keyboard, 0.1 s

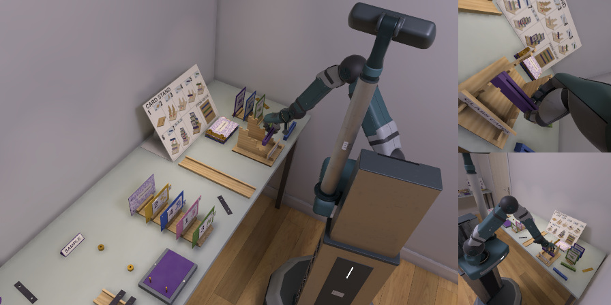R 280 1170 1386, 14 96 24, -84 -1 54, 13, tips 14 31 124, 21 58 125, 4 60 125. Base. Camera 1279, 5 69 72, 100 -7 0

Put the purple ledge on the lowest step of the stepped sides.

> a2 f7 x13
